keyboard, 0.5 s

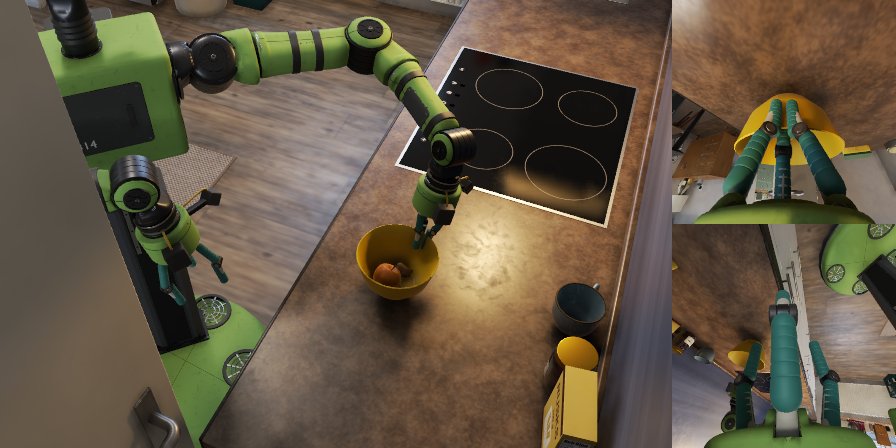R -228 871 663, 24 97 1, -97 24 10, 75. L 169 1008 862, -18 97 -15, 92 12 -38, 7. Camera 1095, 0 74 67, 100 0 0

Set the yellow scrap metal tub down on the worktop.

L> f14 x7
